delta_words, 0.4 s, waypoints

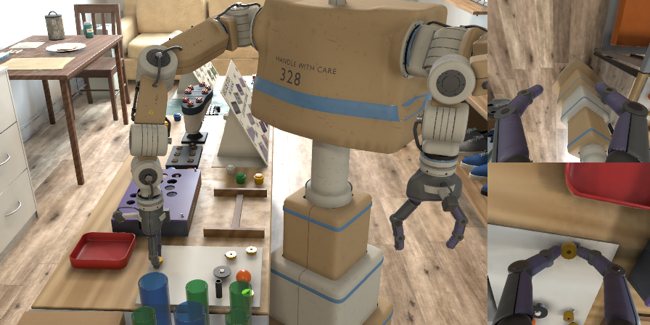R -222 723 1007, 0 100 1, -6 0 100, 21, tips 0 -19 146, 0 19 146. L 323 537 784, 0 100 0, -100 0 -2, 78, tips 0 48 146, 0 -47 147. Base. Camera 749, -1 43 90, 100 2 0

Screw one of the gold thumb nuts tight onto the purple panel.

R right 1 up 1 cw 1 close 17t500514495i500481492 L right 0 open 1t500500500i500499500 B500500501
